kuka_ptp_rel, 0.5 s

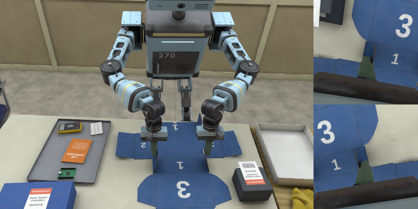R joints 106 18 -87 63 69 -74 48, 675 -131 75, 27 0 -96, 0 -100 0, 0. L joints 106 16 -87 62 69 -75 49, 671 109 76, 26 0 -96, 0 -100 0, 0. Torso joints 401. Base. Camera 1419 -144 934, -78 2 -62, 2 100 1

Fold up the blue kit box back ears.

R: PTP_REL {A1 -4.14, A2 -5.66, A3 -1.18, A4 -4.49, A5 -5.43, A6 4.88, A7 3.36}
R: GRIP(0.1)
L: PTP_REL {A1 -4.03, A2 -6.24, A3 -1.28, A4 -5.51, A5 -5.27, A6 4.82, A7 2.92}
L: GRIP(0.1)
